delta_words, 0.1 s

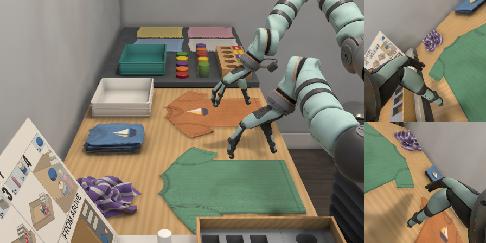R 148 525 1361, 0 100 0, -99 0 -16, 81, tips 13 -10 103, 18 89 104, 3 90 105. L 159 497 987, 0 100 0, 99 0 16, 81, tips 13 10 103, 18 -89 104, 3 -90 105. Base. Camera 662, 0 40 92, 100 0 0

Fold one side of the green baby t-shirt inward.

R right 0 L right 0 B503461521
